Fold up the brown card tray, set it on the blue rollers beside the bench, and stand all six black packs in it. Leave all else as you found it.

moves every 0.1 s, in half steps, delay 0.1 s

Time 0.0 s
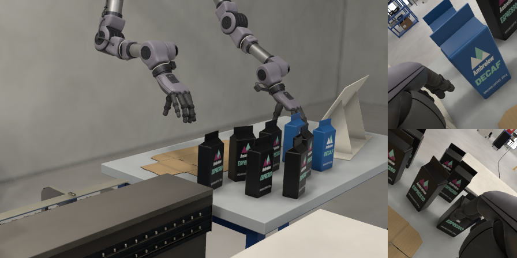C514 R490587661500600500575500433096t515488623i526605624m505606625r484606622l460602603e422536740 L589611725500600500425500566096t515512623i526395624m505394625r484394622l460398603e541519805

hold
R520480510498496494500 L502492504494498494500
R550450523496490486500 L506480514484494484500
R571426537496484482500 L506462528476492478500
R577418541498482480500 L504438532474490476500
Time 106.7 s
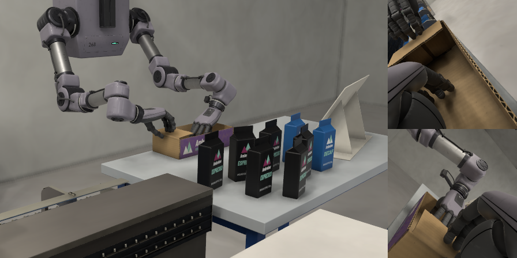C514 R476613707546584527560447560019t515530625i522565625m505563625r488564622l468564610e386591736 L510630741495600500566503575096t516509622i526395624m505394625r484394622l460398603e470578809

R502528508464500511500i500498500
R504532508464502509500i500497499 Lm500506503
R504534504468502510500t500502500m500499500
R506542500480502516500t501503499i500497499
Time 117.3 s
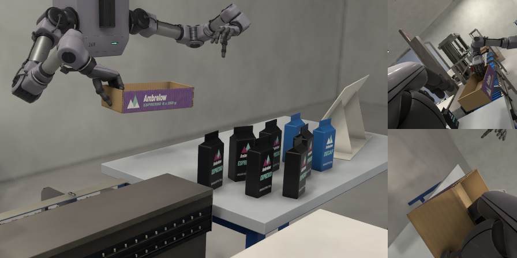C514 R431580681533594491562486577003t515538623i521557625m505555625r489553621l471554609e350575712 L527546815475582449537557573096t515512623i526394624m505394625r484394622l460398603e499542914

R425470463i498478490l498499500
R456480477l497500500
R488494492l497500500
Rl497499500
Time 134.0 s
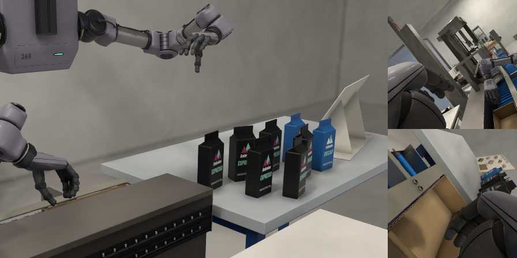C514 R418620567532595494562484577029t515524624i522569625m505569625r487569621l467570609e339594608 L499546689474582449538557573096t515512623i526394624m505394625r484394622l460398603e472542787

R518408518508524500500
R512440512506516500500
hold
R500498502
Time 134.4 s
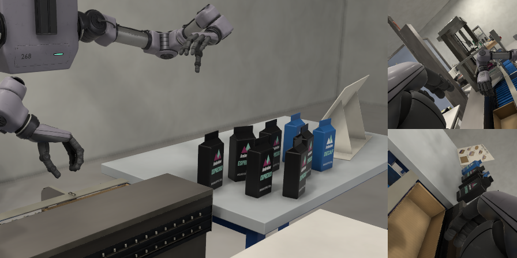C514 R421604570531595495572481567029t515524624i522569625m505569625r487569621l467570609e339594607 L499546689474582449538557573096t515512623i526394624m505394625r484394622l460398603e472542787

hold
hold
Rt500496501i500506501m500503501r500499500
Rt500485502i502517502m500512502r501489495l501494499
Rt500473501i502525501m500525502r502474476l504478490
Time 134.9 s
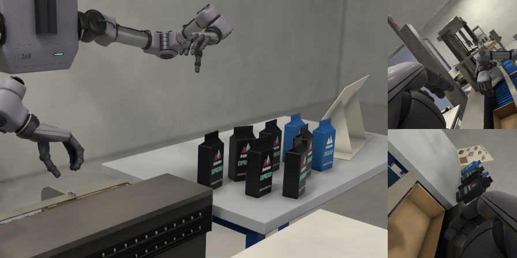C514 R421604570531595495571480567031t515524624i523570626m505569625r487569621l467570609e339593607 L499546689474582449538557573096t515512623i526394624m505394625r484394622l460398603e472542787

Rt501471499i503529498m500531500r502472455l506469472
Rt501478497m500525498r501484457l504476458
Rr500496474l502490466
Rr500501489
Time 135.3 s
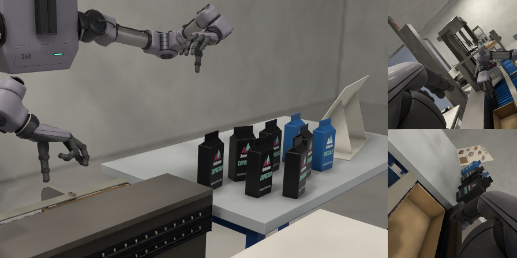C514 R421604570531595495571480567096t515490624i526604625m505604626r489539574l473537572e339593607 L499546689474582449538557573096t515512623i526394624m505394625r484394622l460398603e472542787

Rr500501495l500499494
R500492500t500501500i500498500m500498500r500501497l500501496
R500454500500502500500t500505501i499495501m500494500
R500412498500504500500t500508501i499492500m500491500
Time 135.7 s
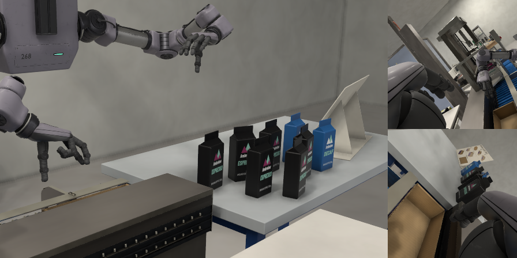C514 R421603570531595495572480567096t515489623i526602626m505605625r489540567l473537560e339593606 L499546689474582449538557573096t515512623i526394624m505394625r484394622l460398603e472543787

R496400496506516502500t499510501i499493499m500490500
R494412494512528502500t499510500m500489500
R490440494516538504500t500510500i499494499m500489500
R490464494518544504500t500510500i499492500m500489500
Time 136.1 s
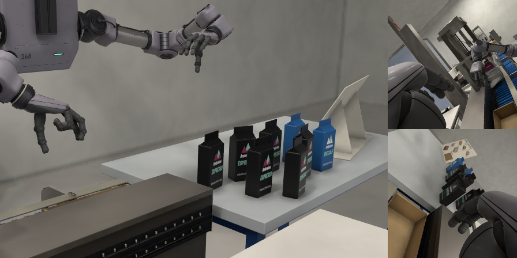C514 R420584569529596495581478555075t515501624i525592625m505592625r489540566l473538560e338589600 L499546688474582449538557573096t515512623i526394624m505394625r484394622l460398603e472542787

R490478494520546504500t500511500i499490500m500489500
R490484494520544502500t500511500i499490500m500489500
R490488492518546502500t500511500i499490500m500489500
R490490492518546504500t500510500i499489500m500495500
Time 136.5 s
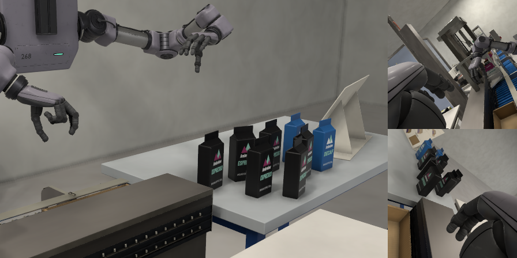C514 R417579568526597500594475523049t515514624i523580625m505578625r489540566l473538560e334588599 L499546689474582449538557573096t515512623i526394624m505394625r484394622l460398603e472542787

R490492494518546504500t500503500i500495500m500495500
R490492494518544504500t500503500i500495500
R490492492518544504500i500498500m500499500
R490490492516542504500t501513497i499493498m500495498r500500498l500500498
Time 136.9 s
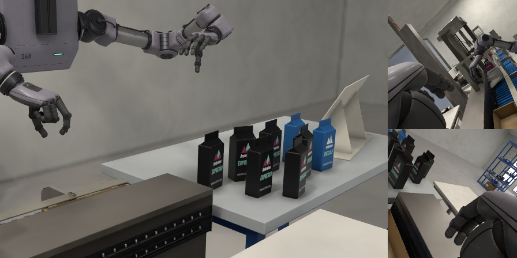C514 R415578567524597505596476488035t515521625i523571625m505571625r489540566l473538560e332590602 L499546689474582449538557573096t515512623i526394624m505394625r484394622l460398603e472542787

R494494496510528502500t500502500i500499500m500499500r500500499l500499500
Rt500506499i500497500m500497500l500500499
Rt499495501i500503501m500502501r500500501l500500501
hold
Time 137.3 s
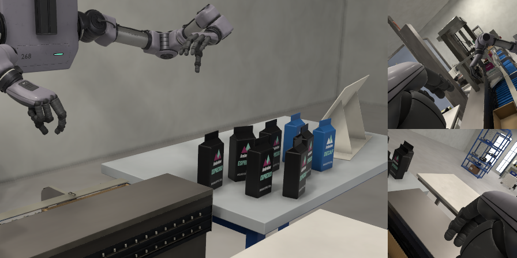C514 R414577566524597507593479471026t515527624i522568625m505569625r489540565l473537559e333592604 L499546689474582449538557573096t515512623i526394624m505394625r484394622l460398603e472542787

Rt500496501
B501504499
B502510497
B504518495
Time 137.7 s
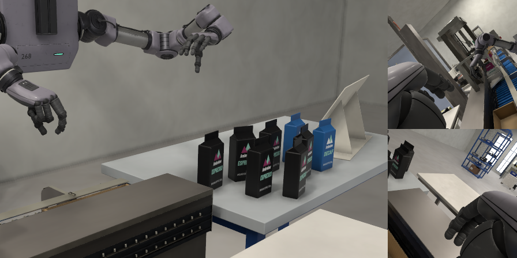C514 R414577566524597507593479471032t515523625i523570625m505571625r489540566l473537559e334592604 L499546689474582449538557573096t515512623i526394624m505394625r484394622l460398603e472543787

B506526493
B508533491
B510539489
B511546487
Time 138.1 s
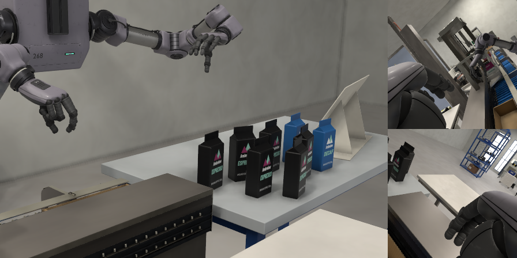C514 R421577572524597506593479469032t515523625i523570625m505571625r489540566l473537559e340592610 L509546692473582450539557572096t515512623i526394624m505394625r484394622l460398603e482543791

B512552486
B514556485
B515561483
B516564482
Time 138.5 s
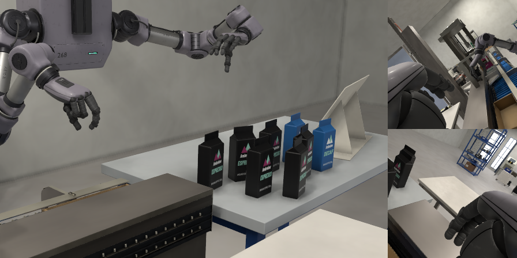C514 R434577582524597505591479465032t515523625i523570625m505571625r489540566l473537559e354592623 L527546699471582451542557570096t515512623i526394624m505394625r484394622l460398603e504543798

B517568481
B518571481
B518571481
B518573480
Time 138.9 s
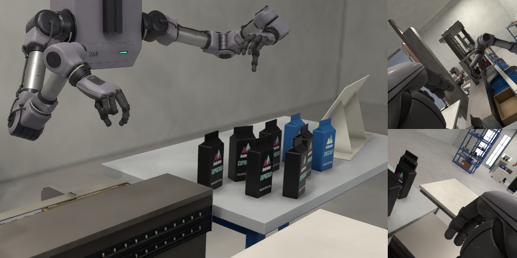C514 R453577594525597504589479460032t515523625i523570625m505571625r489540566l473537559e374592639 L551546706468582453546557568096t515512623i526394624m505394625r484394622l460398603e532543806

B518572480
B518570481
B518569481
B517567481
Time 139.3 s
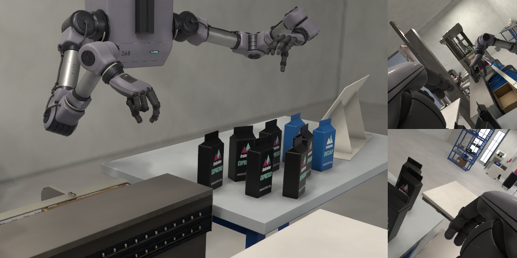C514 R472577606525597502587479455032t515523625i523570625m505571625r489540566l473537559e397592656 L577546712466582455550557565096t515512623i526394624m505394625r484394622l460398603e565543813

B515564482
B514560483
B513555485
B513550487
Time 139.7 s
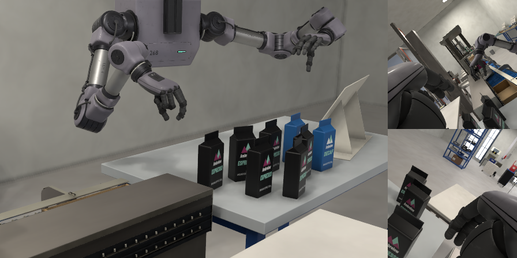C514 R490577616525597501584479450032t515523625i523570625m505571625r489540566l473537559e417592669 L600546716463582456553557563096t515512623i526394624m505394625r484394622l460398603e593543817

B511545488
B509538490
B508531491
B506524493
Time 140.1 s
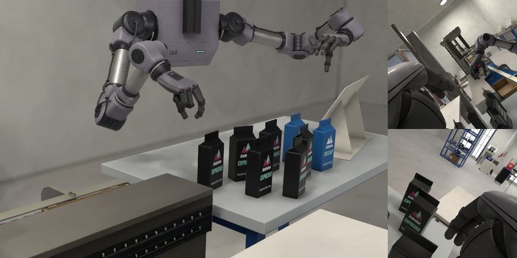C514 R502577622525597500583479448032t515523625i523570625m505571625r489540566l473537559e432592678 L616546718462582458555557561096t515512623i526394624m505394625r484394622l460398603e613543820

B504516496
B502509498
hold
hold
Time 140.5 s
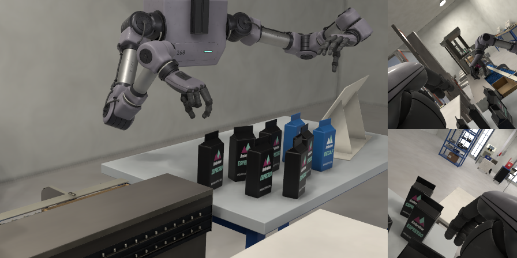C514 R506577624525597500582479447032t515523625i523570625m505571625r489540566l473537559e439592681 L621546718462582458556557560096t515512623i526394624m505394625r484394622l460398603e622543820

hold
hold
hold
R524514502
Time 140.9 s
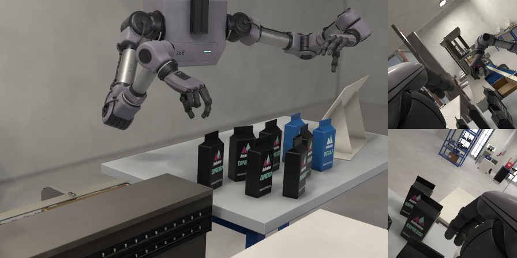C514 R506577623525597500582479447032t515523625i523570625m505571625r489540566l473537559e438592681 L621546718462582458556557560096t515512623i526394624m505394625r484394622l460398603e621543820

R546528503500498500500
R558540505
R546546503500498500500t500503500i500498500m500499500
R524556502t500506500i500495500m500496500
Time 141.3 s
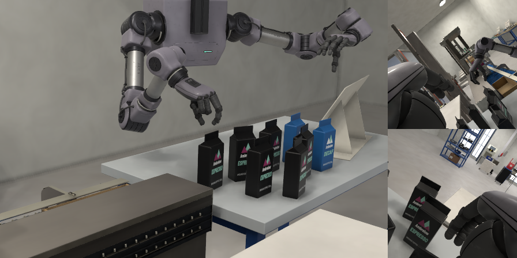C514 R515583624525597500582479448032t515523625i523570625m505571625r489540566l473537559e451596686 L621546718462582458556557560096t515512623i526394624m505394625r484394622l460398603e622543820

R508558500
R502542502i500496500m500496500
R500516502500500500500t500503499m500499500
Rt501510498i500495499m500496499r500500498l500500498
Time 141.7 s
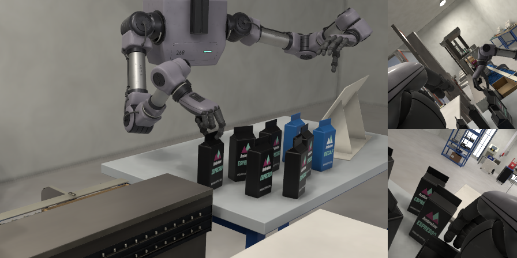C514 R517593624525597501583479448021t515529625i522565625m505566625r489540566l473537559e455599692 L621546718462582458556557560096t515512623i526394624m505394625r484394622l460398603e622543820

R500498498t500501500i500498500m500498500r500500501l500501500
Rt500502500i500496500m500496500r500500501l500500501
Rt499501501i500497501m500497501r500500501l500500501
Ri500495500m500496500
